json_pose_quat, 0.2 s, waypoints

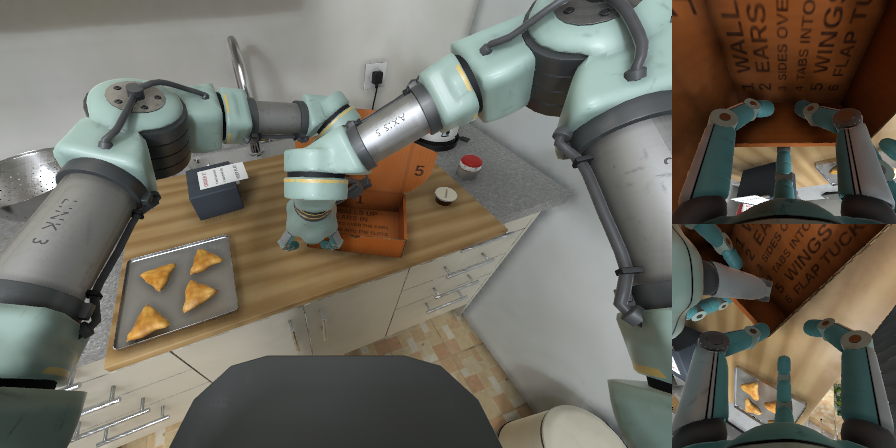R 470 54 98, 36 12 -92, -93 -5 -37, 48, tips 0 -27 146, 30 17 147, -30 17 147. L 571 46 68, 3 18 -98, -92 -37 -9, 29, tips 0 23 147, 19 -11 146, -20 -12 146. Base. Head 0 47. Camera 107 0 526, 68 0 -73, 0 -100 0
{"right": {"position": [0.470, 0.054, 0.098], "rotation": [0.171, -0.720, 0.666, -0.093], "gripper": 0.048, "thumb": [0.000, -0.027, 0.146], "index": [0.030, 0.017, 0.147], "middle": [-0.030, 0.017, 0.147]}, "left": {"position": [0.571, 0.046, 0.068], "rotation": [0.081, -0.827, 0.555, 0.038], "gripper": 0.029, "thumb": [0.000, 0.023, 0.147], "index": [0.019, -0.011, 0.146], "middle": [-0.020, -0.012, 0.146]}, "base": [0.000, 0.000, 0.000], "head": [-0.001, 0.818]}

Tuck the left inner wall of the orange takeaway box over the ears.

{"right": {"position": [0.453, 0.037, 0.117], "rotation": [0.165, -0.723, 0.665, -0.086], "gripper": 0.044, "thumb": [0.000, -0.025, 0.145], "middle": [-0.029, 0.017, 0.147]}, "left": {"position": [0.569, 0.046, 0.069], "rotation": [0.083, -0.826, 0.556, 0.041], "gripper": 0.030, "index": [0.019, -0.010, 0.146]}, "head": [-0.003, 0.818]}
